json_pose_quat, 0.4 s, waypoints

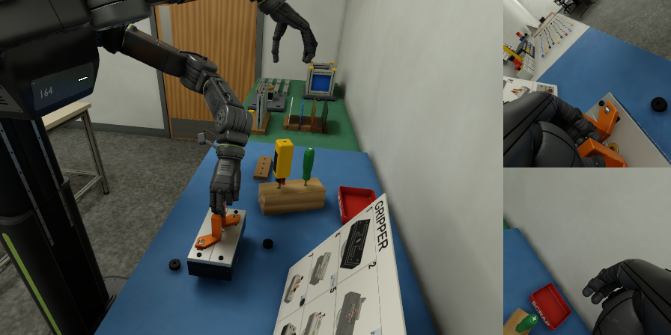R 623 142 441, 2 -1 -100, 96 29 1, 58, tips 12 4 105, 18 74 106, 3 75 106, -11 75 102, -23 77 91. L 500 -77 140, 1 -2 -100, -1 100 -2, 11, tips 13 -27 104, 20 -51 105, 5 -51 105, -9 -35 47, -18 -35 42. Base. Camera 646 -591 570, -13 85 -51, 99 16 3
{"right": {"position": [0.623, 0.142, 0.441], "rotation": [0.009, 0.596, 0.803, 0.002], "gripper": 0.058, "thumb": [0.012, 0.004, 0.105], "index": [0.018, 0.074, 0.106], "middle": [0.003, 0.075, 0.106], "ring": [-0.011, 0.075, 0.102], "little": [-0.023, 0.077, 0.091]}, "left": {"position": [0.500, -0.077, 0.140], "rotation": [0.005, -0.005, 1.000, -0.012], "gripper": 0.011, "thumb": [0.013, -0.027, 0.104], "index": [0.020, -0.051, 0.105], "middle": [0.005, -0.051, 0.105], "ring": [-0.009, -0.035, 0.047], "little": [-0.018, -0.035, 0.042]}, "base": [0.000, 0.000, 0.000]}

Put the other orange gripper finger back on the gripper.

{"right": {"position": [0.624, 0.141, 0.441], "index": [0.018, 0.075, 0.106], "little": [-0.023, 0.075, 0.091]}, "left": {"position": [0.500, -0.077, 0.141], "rotation": [0.005, -0.006, 1.000, -0.011], "gripper": 0.013, "thumb": [0.013, -0.026, 0.104], "index": [0.020, -0.052, 0.105], "middle": [0.005, -0.052, 0.105], "ring": [-0.009, -0.034, 0.047], "little": [-0.018, -0.034, 0.043]}, "base": [0.000, 0.000, 0.001]}
